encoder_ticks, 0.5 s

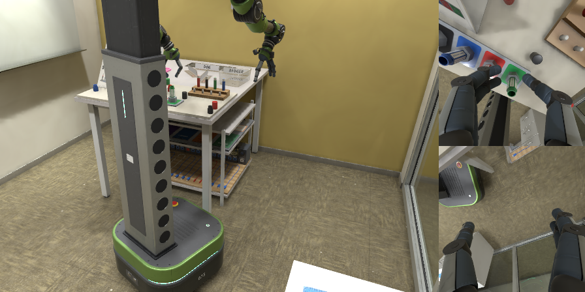R joints -11 42 34 8 -115 12, 601 -101 953, 0 0 -100, 100 0 0, 126, tips 0 -75 146, 12 74 147, -12 74 147. L joints 39 -9 99 38 -85 95, 379 379 910, -2 3 -100, 72 -70 -3, 35, tips 0 27 145, 12 -25 147, -12 -25 147. Torso joints 808. Base. Camera -867 -1128 1437, 66 60 -45, 68 -73 2
1918,2525,2437,2140,735,2188,126,0,-75,146,12,74,147,-12,74,147,2487,1945,3176,2478,1079,3133,35,0,27,145,12,-25,147,-12,-25,147,808,0,0,2048

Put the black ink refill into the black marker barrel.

1918,2524,2439,2140,735,2188,126,0,-75,146,12,74,147,-12,74,147,2304,2082,3045,2430,1262,3393,35,0,27,145,12,-26,147,-12,-25,146,808,0,0,2048
